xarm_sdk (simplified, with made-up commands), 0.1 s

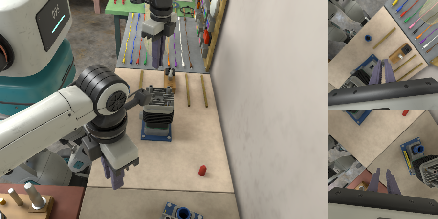R 340 -340 138, 0 0 -100, 63 -78 0, 22. L 418 108 146, 0 1 -100, 54 84 1, 10. Base. Camera 417 -621 644, 4 71 -70, 100 2 8
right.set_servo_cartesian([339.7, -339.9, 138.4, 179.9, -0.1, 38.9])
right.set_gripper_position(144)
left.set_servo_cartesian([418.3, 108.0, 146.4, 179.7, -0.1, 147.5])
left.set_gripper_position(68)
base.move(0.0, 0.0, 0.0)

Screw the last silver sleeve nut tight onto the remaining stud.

right.set_servo_cartesian([339.5, -339.8, 138.2, 180.0, -0.1, 38.9])
left.set_servo_cartesian([424.6, 77.1, 167.8, 179.9, 0.2, 164.5])
left.set_gripper_position(0)
